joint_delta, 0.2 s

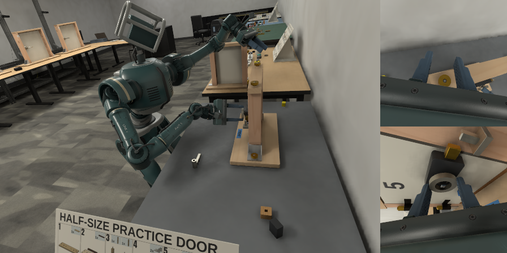R joints 53 26 -66 114 16 -44 108, 510 74 914, 67 69 -26, 16 -48 -86, 47. L joints 125 68 -91 111 80 -71 40, 524 305 1144, 82 -8 -57, -10 -100 1, 39. Torso joints 278. Base. Camera 917 -767 1378, -57 67 -48, 80 58 -14

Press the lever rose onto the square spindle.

R503497500495503501499490 B500500500
